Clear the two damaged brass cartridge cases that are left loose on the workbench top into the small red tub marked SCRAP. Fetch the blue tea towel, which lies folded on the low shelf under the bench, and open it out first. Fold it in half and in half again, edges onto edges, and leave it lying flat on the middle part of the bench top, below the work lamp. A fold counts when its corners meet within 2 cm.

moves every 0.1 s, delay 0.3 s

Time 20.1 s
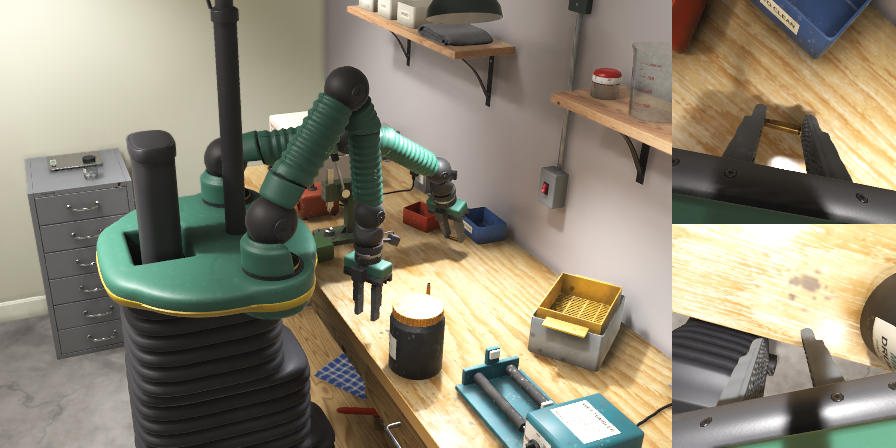C526 R519754651500600500578500437037e504609639 L588754766528591532576499435038e507659712

L487496550506504495500
L486496550505503495500
L484498549503502497500
L483499548502501498500
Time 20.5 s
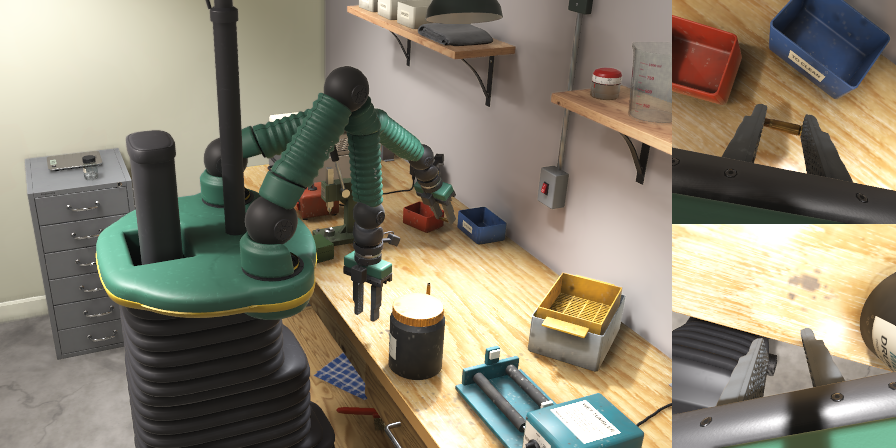C526 R519754651500600500578500437037e504609639 L582748786538585538571500429038e502647722

L483500545
L484500542
L488499532
L492499520
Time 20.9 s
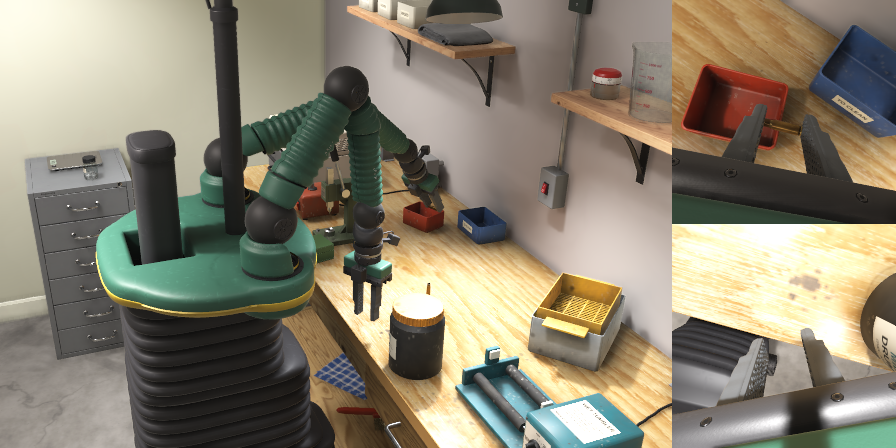C526 R519754651500600500578500437037e504609639 L576748805541582540569500428038e499648733

L495498508
hold
hold
L500498498
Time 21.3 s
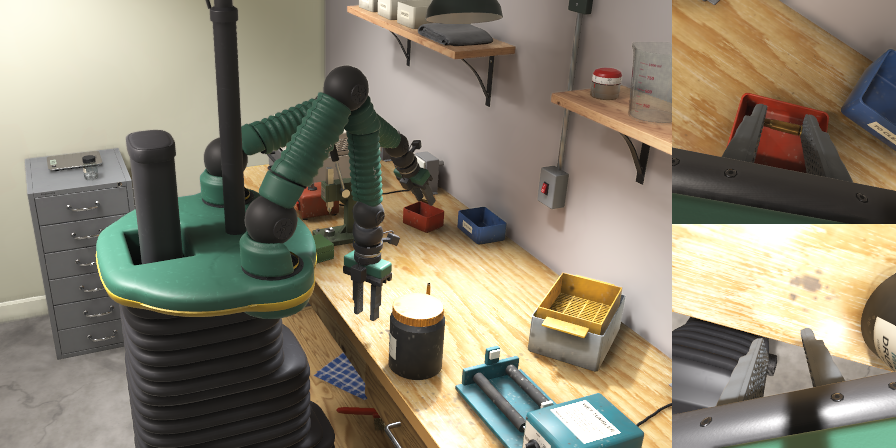C526 R519754652500600500578500437037e504609639 L572749817541582540569500428038e494651744

hold
L499499499
L500504499
L502510500
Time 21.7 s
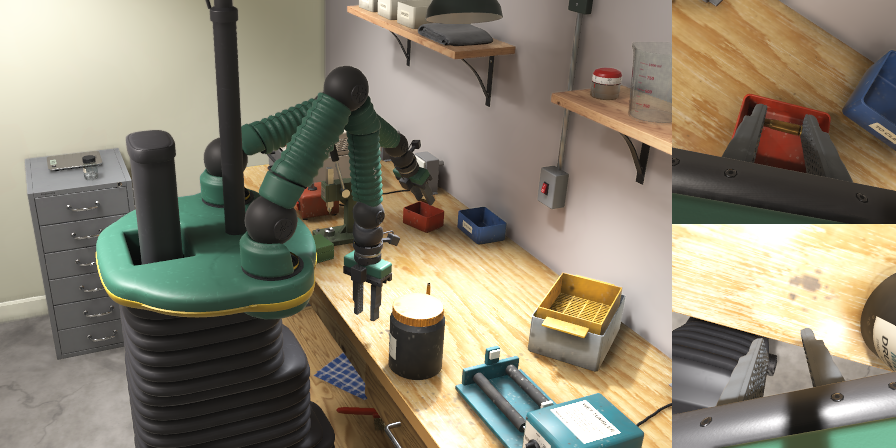C526 R519754652500600500578500437037e504609639 L572749817541582540569500428038e494651744

L503517501
L503522501
L503521501
L502517501
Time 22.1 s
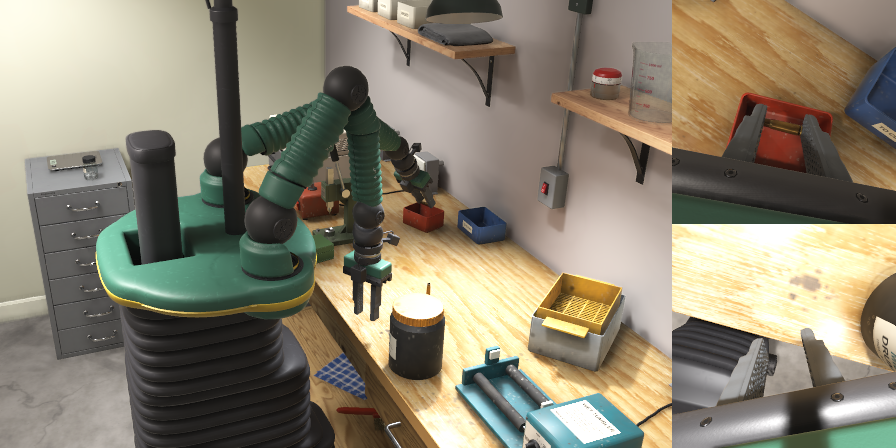C526 R519754651500600500578500437037e504609639 L573753818541582540569500428038e495656745

L500515500
L500514499
L500511499
L500507500500501499510
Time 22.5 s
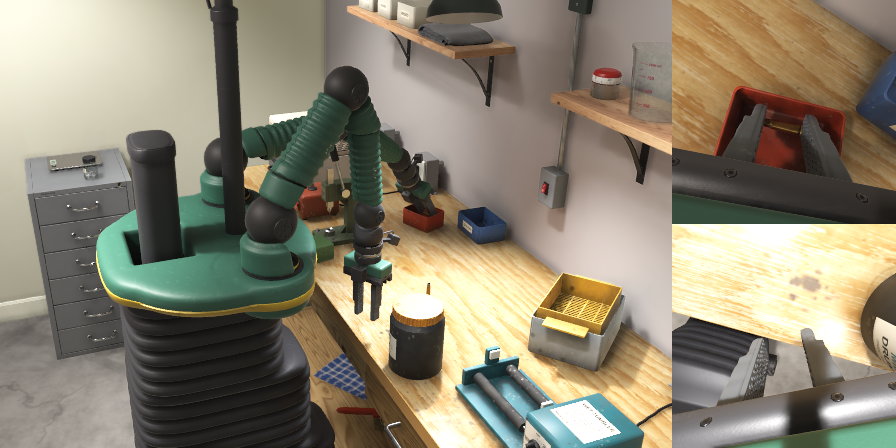C526 R519754652500600500578500437037e504609639 L574762818541582540570500428038e496665746

L499503499500501500507
L499500499500500500500
hold
hold
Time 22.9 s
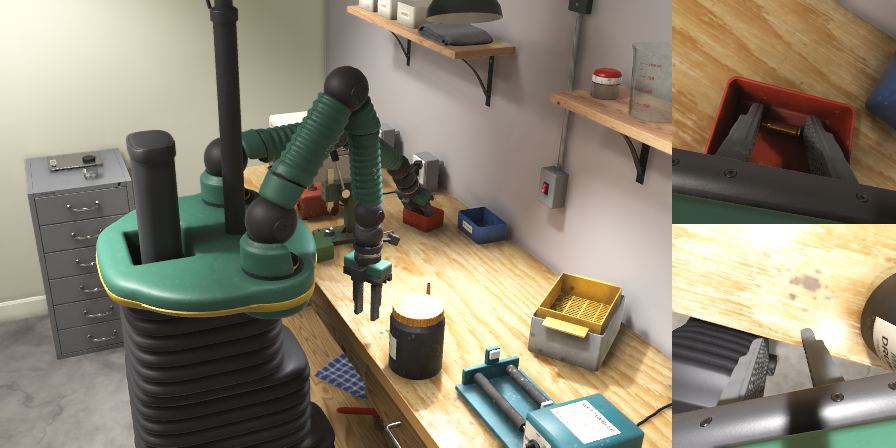C526 R519754651500600500578500437037e504609639 L574766819541582540569500428046e496669747

L499499499
L499498498
L498491498
L497481496
L496467495
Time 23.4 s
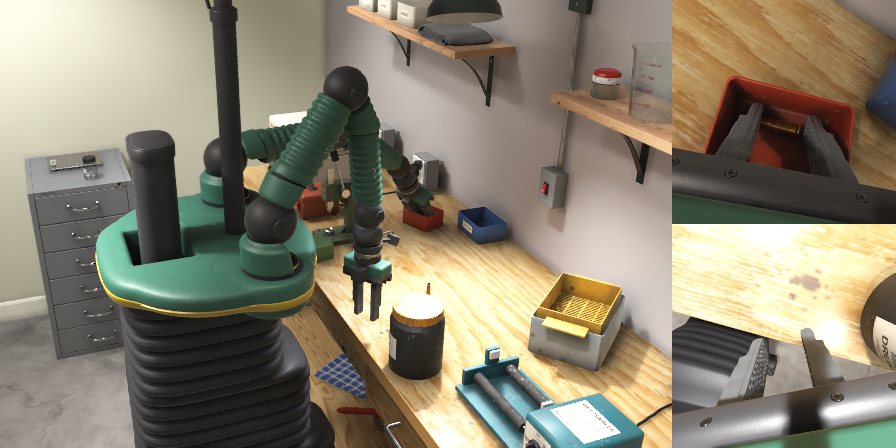C526 R519754651500600500578500437037e504609639 L574766819541582540569500428045e496669747

L495459490
L500463477
L507473464
L512485454
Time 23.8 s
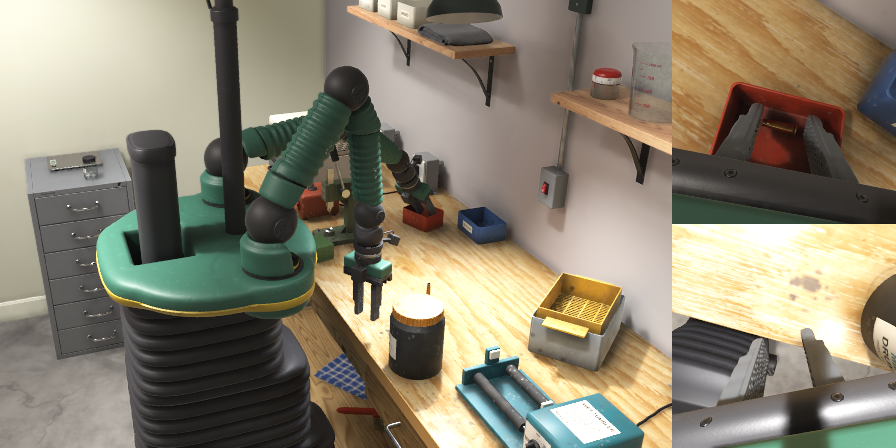C526 R519754652500600500578500437037e504609639 L573757818542582540569500428045e495656745

L513493448500501501495
L509497444500503501500
L503498444500506500500
L495500444500508500500
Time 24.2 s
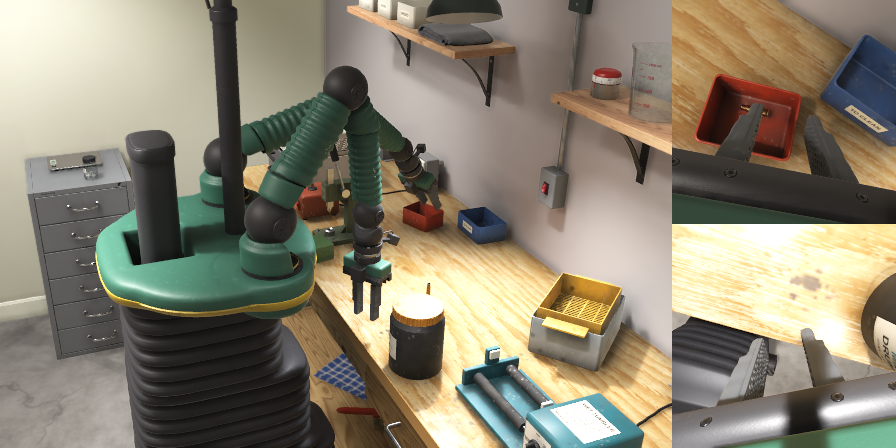C526 R519754652500600500578500437037e504609639 L577748802542582539569500427045e499646732

L490502445500510500500
L487503445500511500500
L486503446500512500500
L486503446500512500500
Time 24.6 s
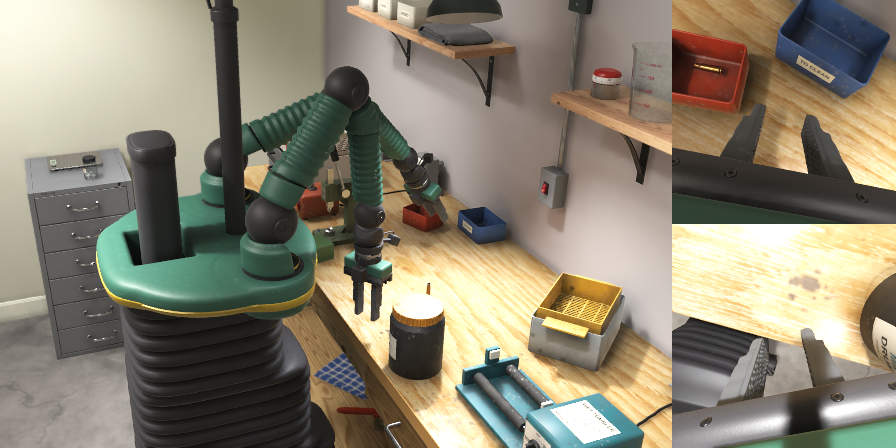C526 R519754651500600500578500437037e504609639 L577748778545582535562500421040e498637721

L485503446500512501500
L485503446499512501500
L485503445499512500500
L485504446500512500500
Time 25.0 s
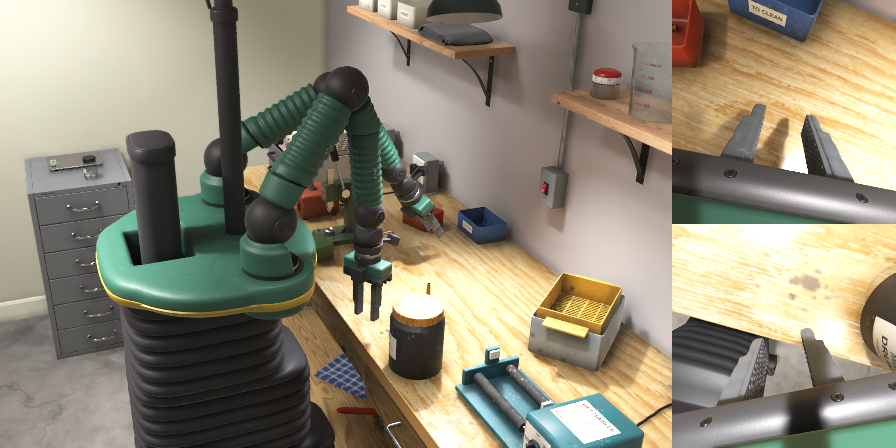C526 R519754651500600500578500437037e504609639 L571750756551582528547500412040e495630716

L485504446500512500500
L484503446500512500500
L484503445499512500500
L485503447499512500500
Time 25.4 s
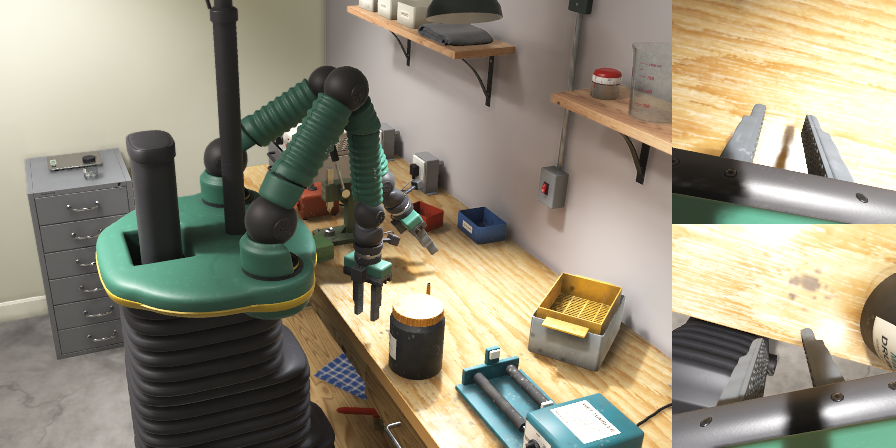C526 R519754651500600500578500437037e504609639 L565752732555582518531501405040e493626710

L486503450500511500500
L489502462500508500500
L492501475500506501500
L495500488
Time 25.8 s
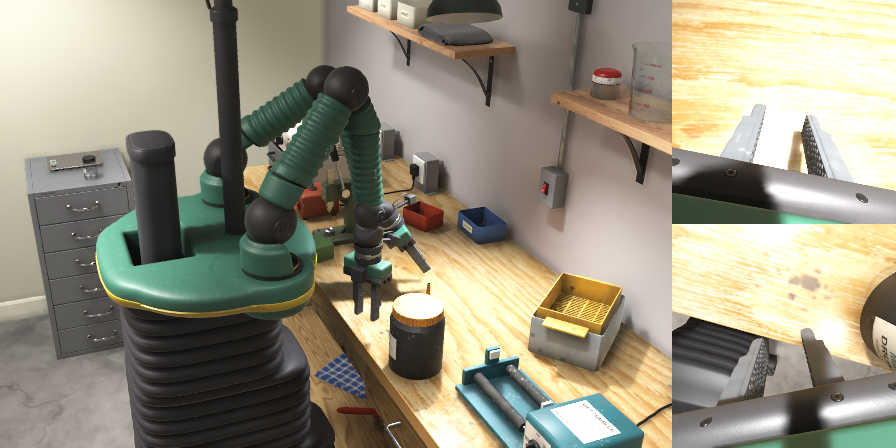C526 R519754651500600500578500437037e504609639 L559754710557582508514500401040e492624702

L498499496
hold
hold
L504504501
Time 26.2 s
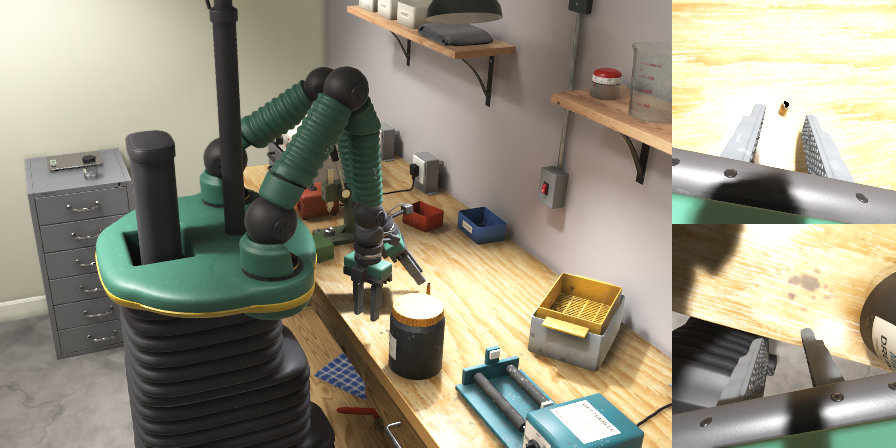C526 R519754651500600500578500437037e504609639 L556754700557582504507501400040e492624699

L508510501
L512515501
L514517501
L513515501
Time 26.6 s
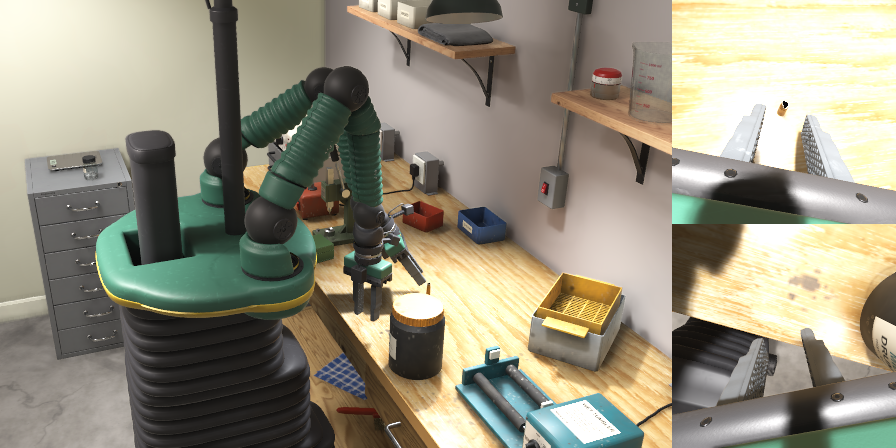C526 R519754651500600500578500437037e504609639 L558756700557582504507500400040e493627699

L510511501
L505506501
hold
hold
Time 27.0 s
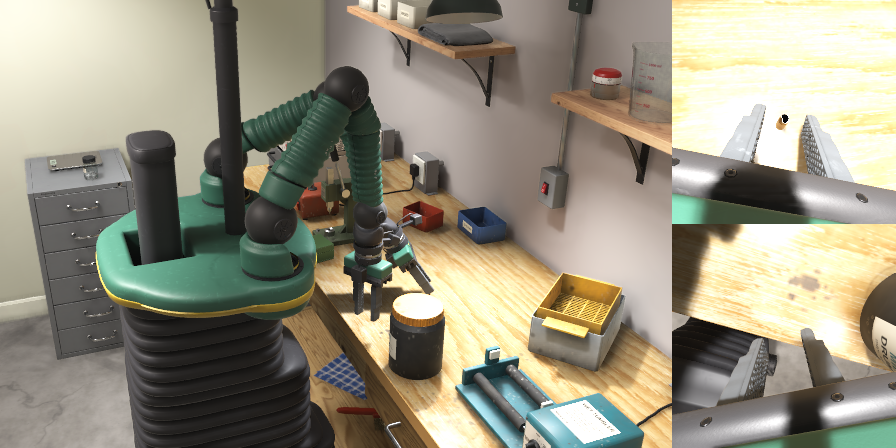C526 R519754651500600500578500437037e504609639 L563763701557582504507500400040e497633699

L498498500500500499494
hold
L499498500500500500494
hold
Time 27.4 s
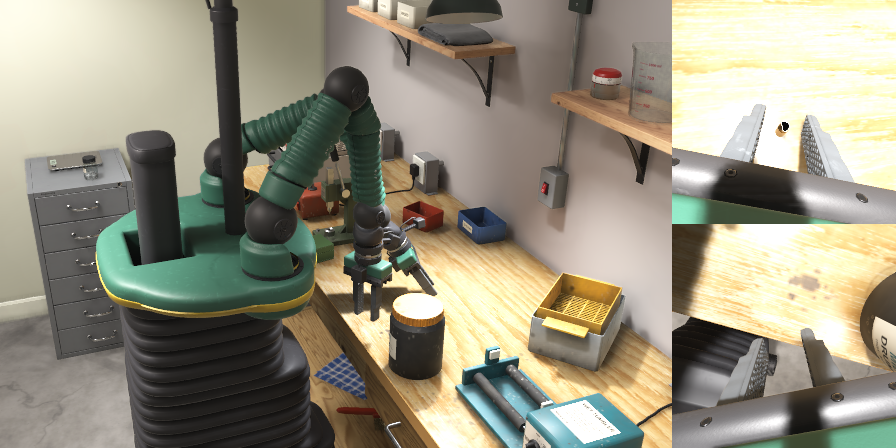C526 R519754651500600500578500437037e504609639 L564764701557582504507500400039e498635699

L499498500500500500494
hold
L499499500500500500494
hold
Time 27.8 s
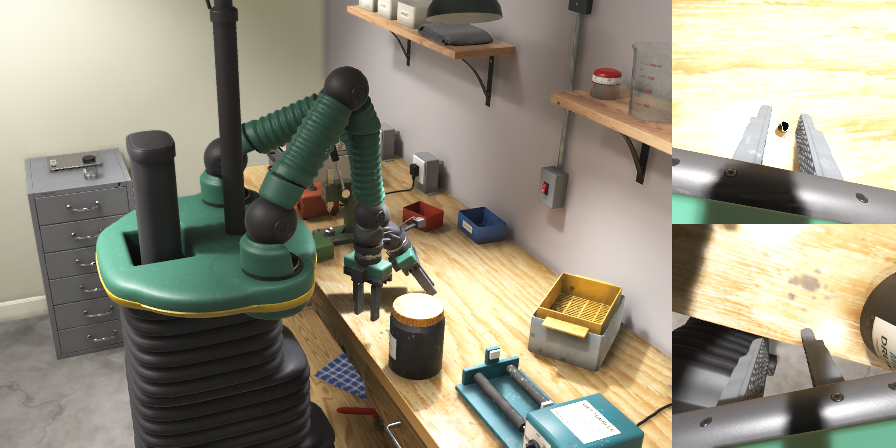C526 R519754651500600500578500437037e504609639 L564764701557582504507500400023e498635699

L499499500500500500494
hold
L499498500500500500497
hold
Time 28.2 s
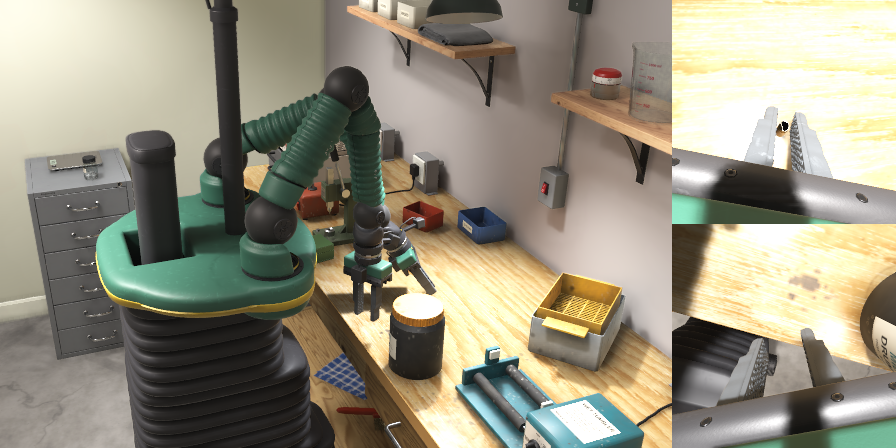C526 R519754651500600500578500437037e504609639 L564764701557582504507500400011e498635699

L499498500500500500497
L499499500500500500497
hold
L499498500
L499497500
L499490500
L499480501
L499465504500499499500
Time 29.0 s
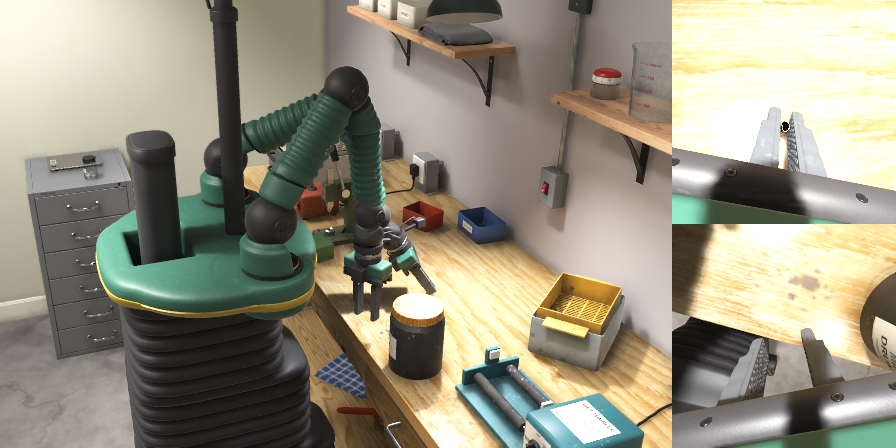C526 R519754651500600500578500437037e504609639 L565764701557582504507500400010e498634699

L501456510500498500500
L504463526500494500500
L508476544500490500500
L511488554500487500500
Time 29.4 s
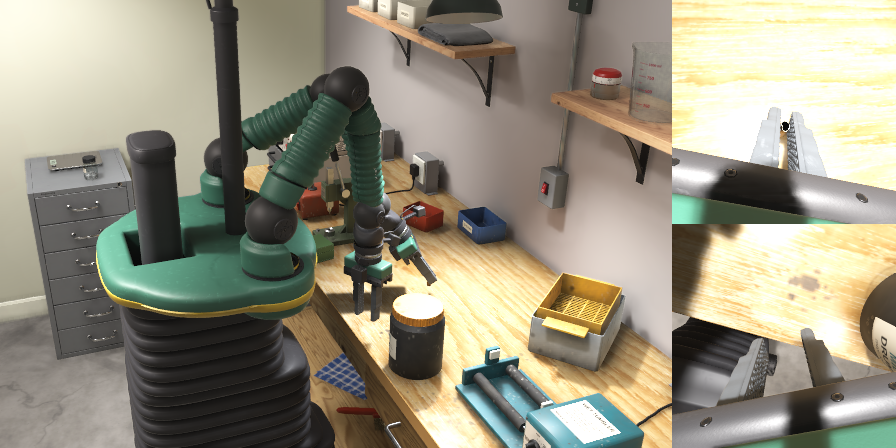C526 R519754651500600500578500437037e504609639 L565752703557582505508500400010e492625700

L512495557500487500500
L511498556500487500500
L510498556500487500500
L509497556500487499500
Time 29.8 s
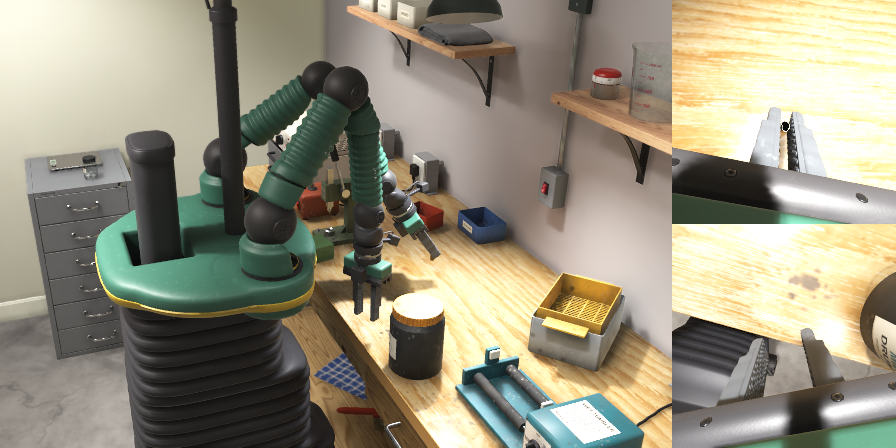C526 R519754651500600500578500437037e504609639 L569745723555582514524500403010e491623706

L509498556501486499500
L510498555501486500500
L510498554500487500500
L510497555500487500500
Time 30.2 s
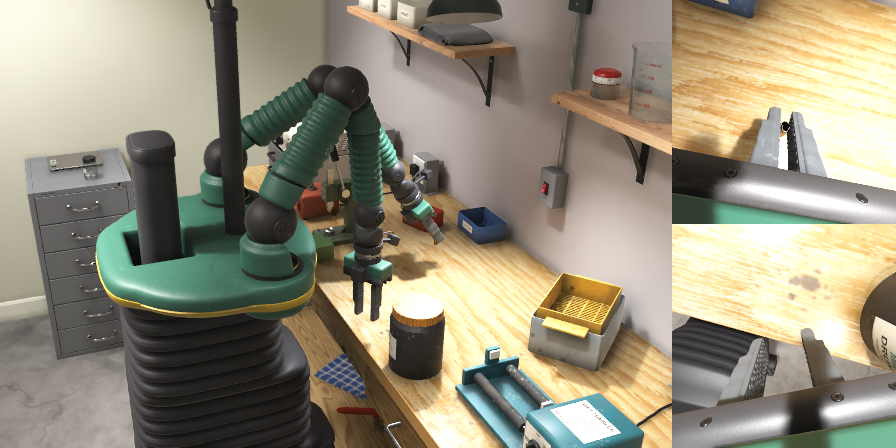C526 R519754651500600500578500437037e504609639 L574745748552582525543500410010e494627712

L509497556501487499500
L506498555501488499500
L502499555500490500500
L496499555500493500500
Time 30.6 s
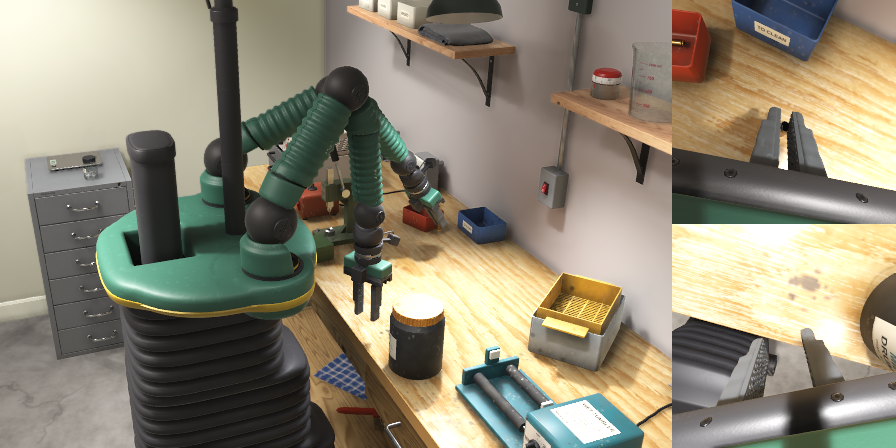C526 R519754651500600500578500437037e504609639 L579745771546582534560500420010e498636717

L491499555501495499500
L486500553
L483501548
L485500536
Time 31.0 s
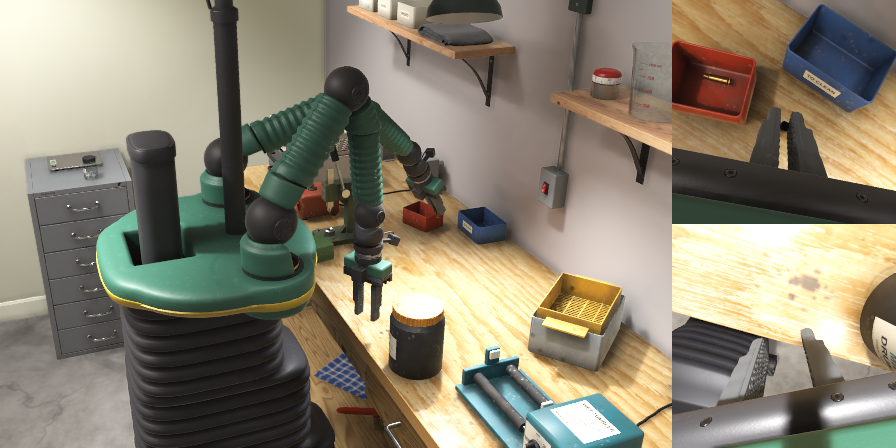C526 R519754651500600500578500437037e504609639 L578745795541582539569500427010e499644728

L490499523
L495498511
hold
hold
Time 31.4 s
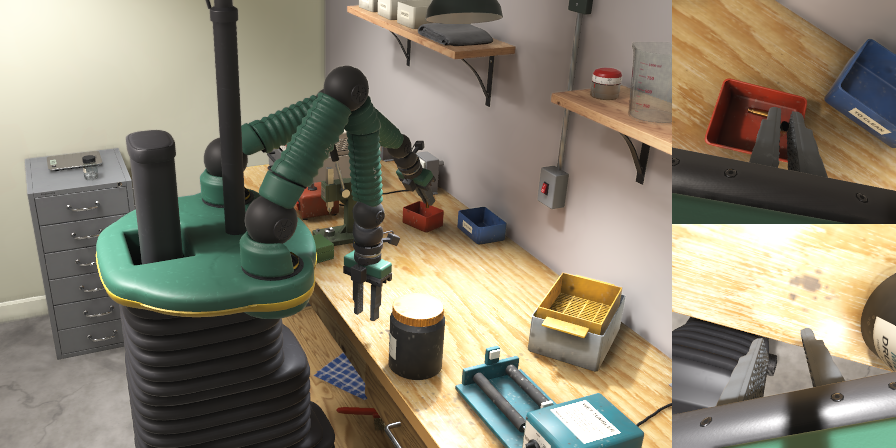C526 R519754652500600500578500437037e504609639 L573747811541582540569500428010e495647740

hold
hold
hold
L499497498
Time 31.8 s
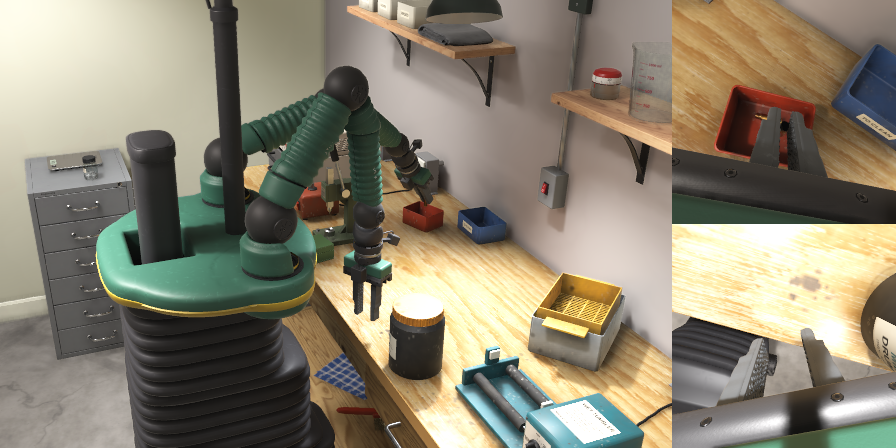C526 R519754652500600500578500437037e504609639 L572746812542582540569500428010e495648741

L500497497
hold
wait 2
L499503500
L499510502
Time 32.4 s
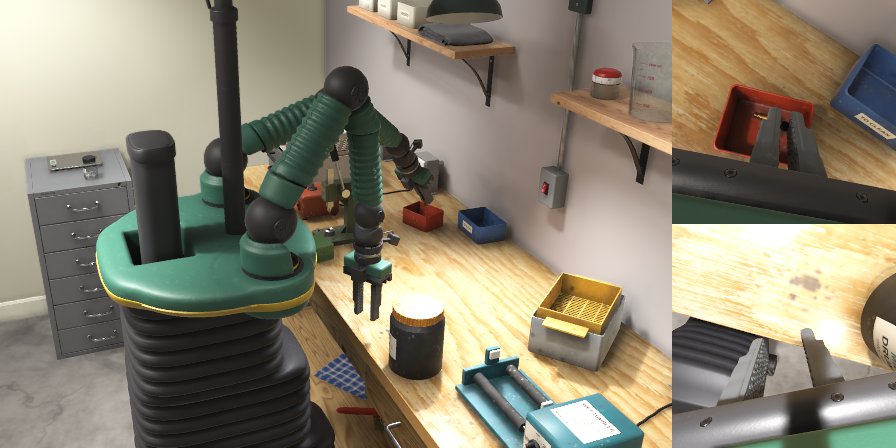C526 R519754652500600500578500437037e504609639 L573746812542582540569500428010e495647740

L500517504
L501521505
L501520504
L501516502
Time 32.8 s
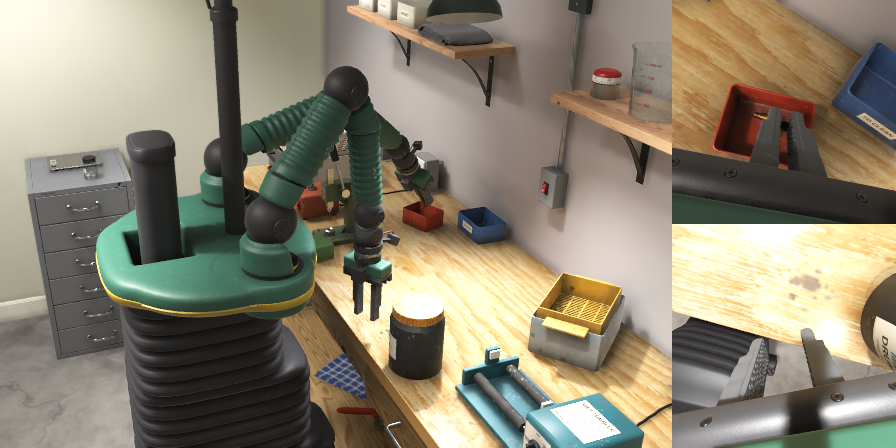C526 R519754651500600500578500437037e504609639 L573750813541582540569500428010e496651742

L500514500
L500513500
L500510499
L500507499
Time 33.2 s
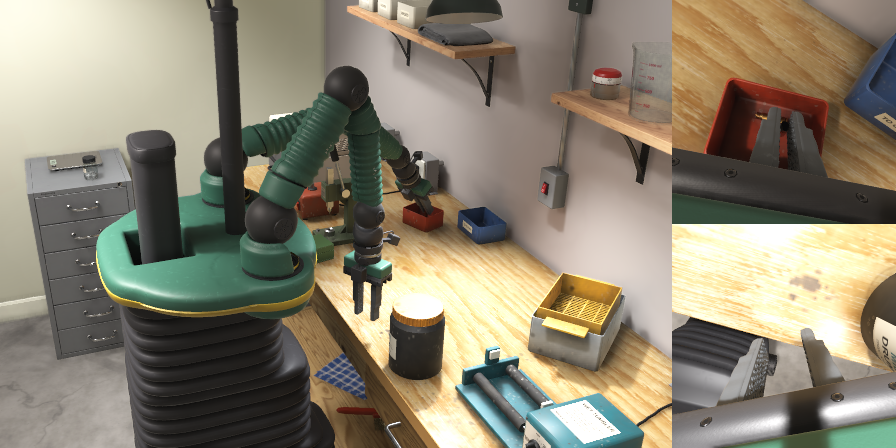C526 R519754652500600500578500437037e504609639 L574758815541582540569500428010e497659744

Le503508498
L499500499
L499498498500500500509e504505495
L499497499e503504495
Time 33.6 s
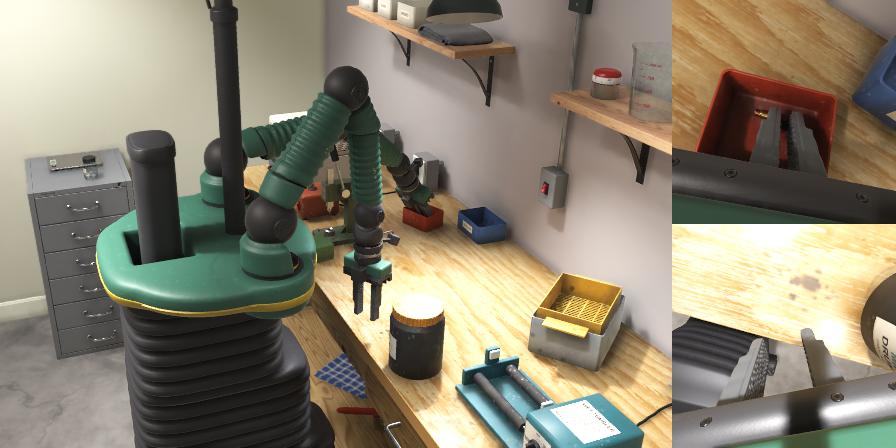C526 R519754652500600500578500437037e504609639 L574763815541582540569500428010e497663744

hold
hold
hold
hold
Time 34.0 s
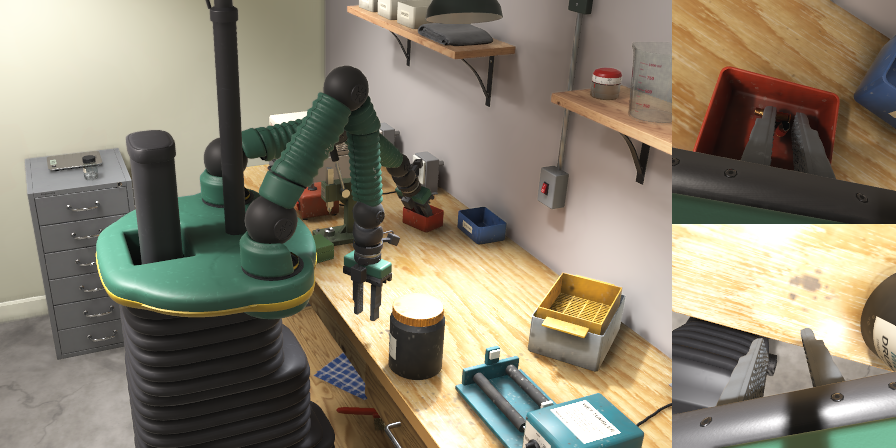C526 R519754652500600500578500437037e504609639 L574763815541582540569500428019e498664743

L499496499
L498489498
L496481496
L495470492
L496462487
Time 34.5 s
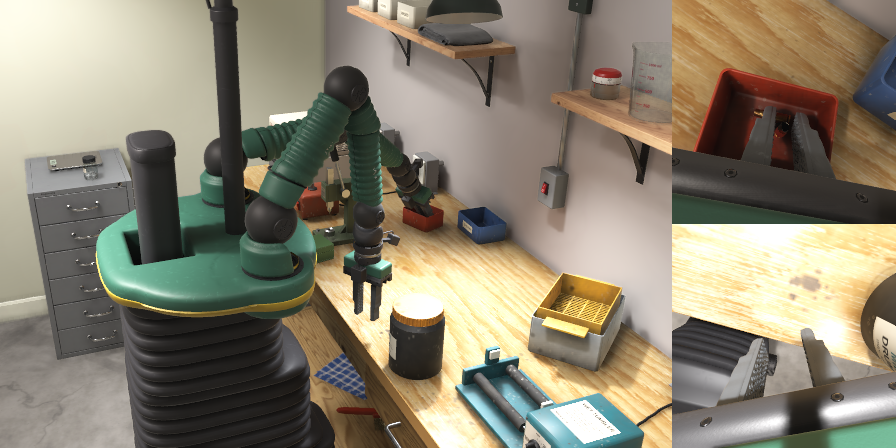C526 R519754652500600500578500437037e504609639 L574762815541582540569500428019e498662742

L503467474
L510478460
L513487450
L511491447
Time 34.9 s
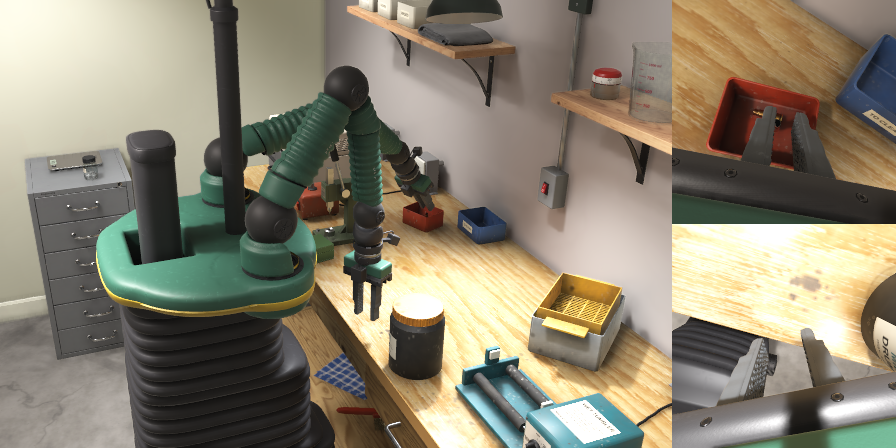C526 R519754652500600500578500437037e504609639 L573749809542582540569500428019e497649737

L501494447
L489496449
L476498453
L468499457
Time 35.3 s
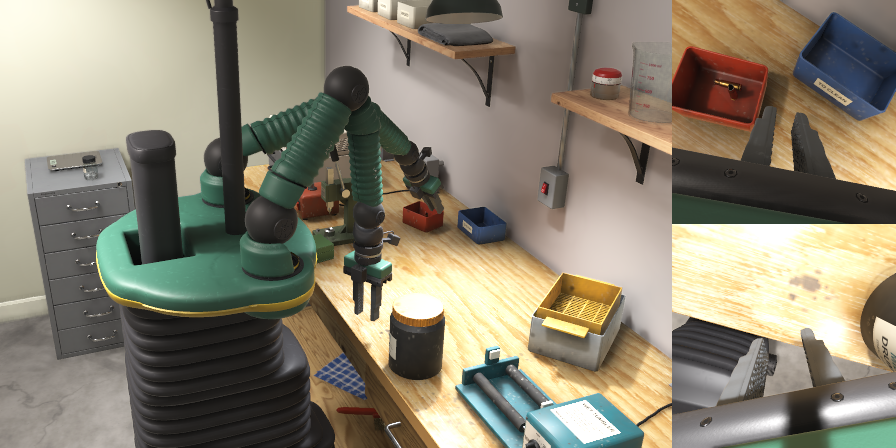C526 R519754651500600500578500437037e504609639 L577745788542582540569500428019e500642721

L464501459
L462502460
L462502461
L462502461
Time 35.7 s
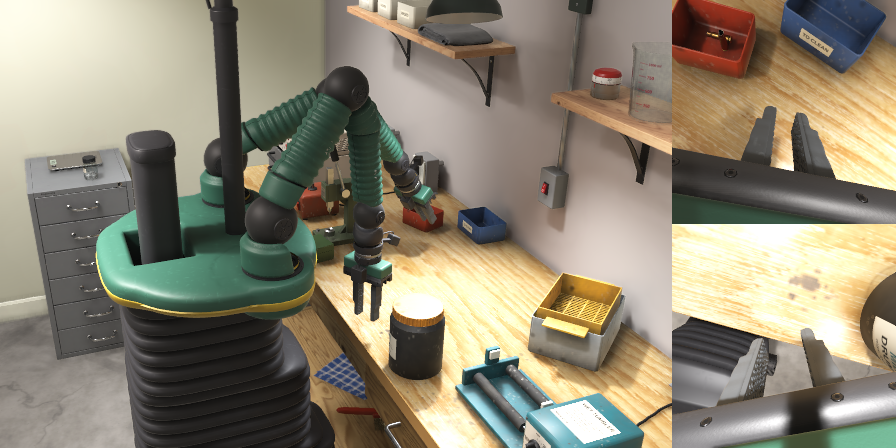C526 R519754651500600500578500437037e504609639 L566745769542582540569500428019e496630710

L462502461
L462502461
L462502461e488487490
L462502461499500501500e487487498
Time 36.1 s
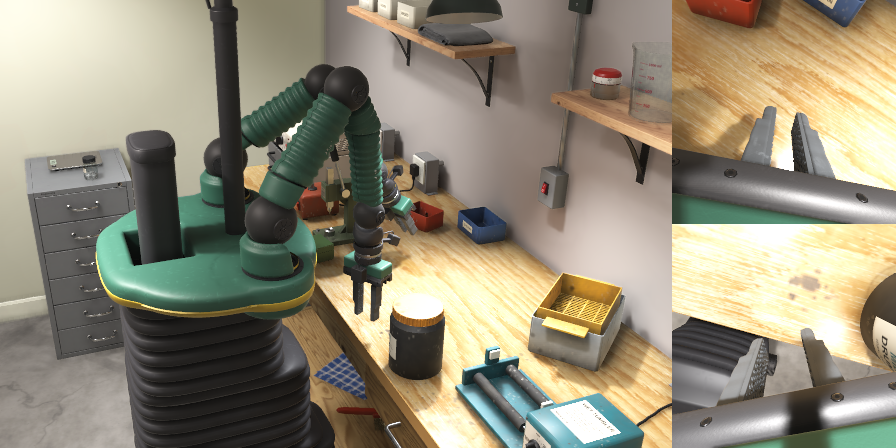C526 R519754651500600500578500437037e504609639 L550746752542582540569500428019e490622702

L460502463498499502500e488488500
L461502467497499503500e489489500
L475501479e494493509
L491501492e499498520
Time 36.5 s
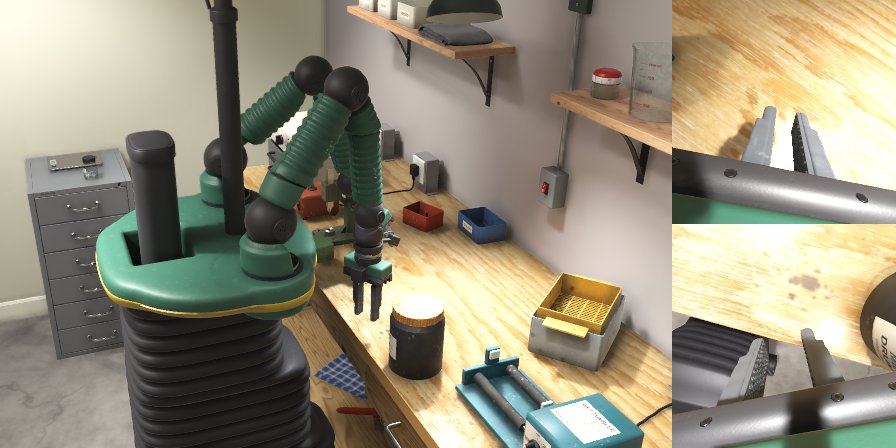C526 R519754651500600500578500437037e504609639 L534748736541583539569500428019e485616699

Le501500526
Le500501527
Le500501528
Le499503529
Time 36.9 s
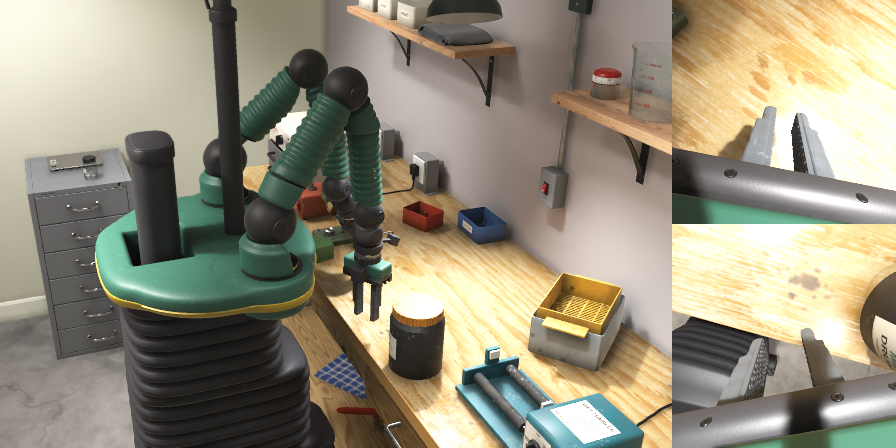C526 R519754651500600500578500437037e504609639 L527748730539584538570500428019e483615706

L488499493497499502518e496500521
L471502481493498506500e492494508
L461503476490497509500
L459503479488497511500
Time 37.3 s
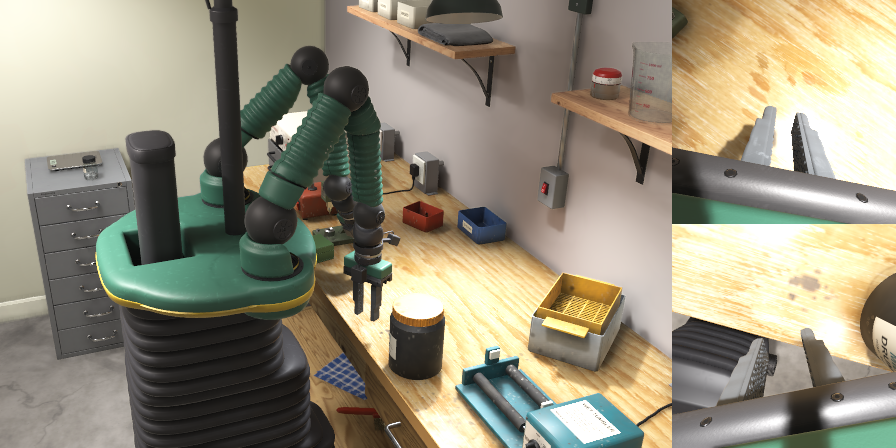C526 R519754651500600500578500437037e504609639 L526748729538585537570500429020e482615716

L462503485487496512500
L466503490487496513500
L470503492486496513500e490494505
L472502492486496512500e490498522
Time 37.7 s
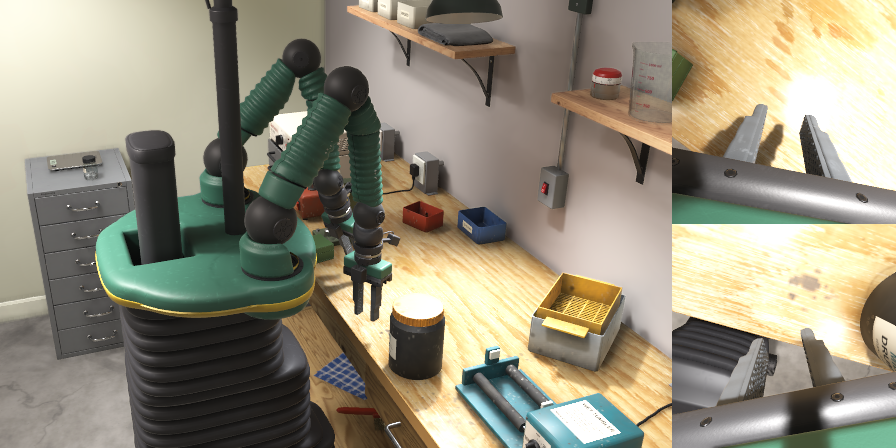C526 R519754651500600500578500437037e504609639 L510750721523594524573499432037e477610716

L475502493487496511500e491503536
L480501495489497509500
L487500496493498506500
L493500498
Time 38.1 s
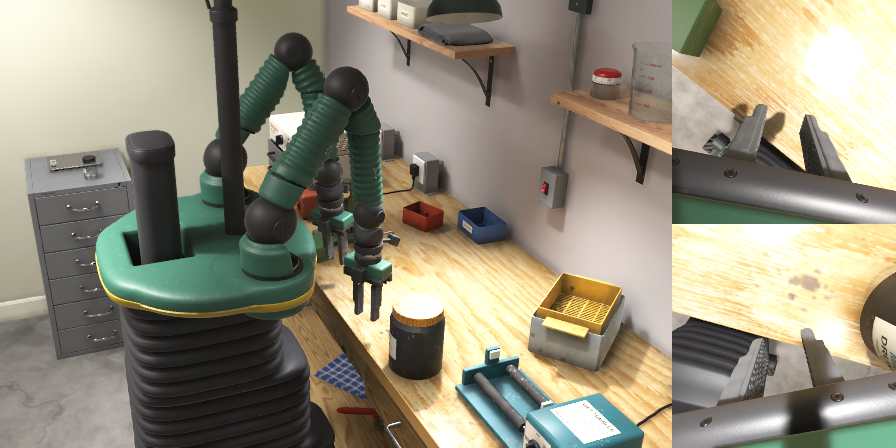C526 R519754651500600500578500437037e504609639 L498751718505600507577500436037e472609723

L497500498499500501500
hold
hold
hold
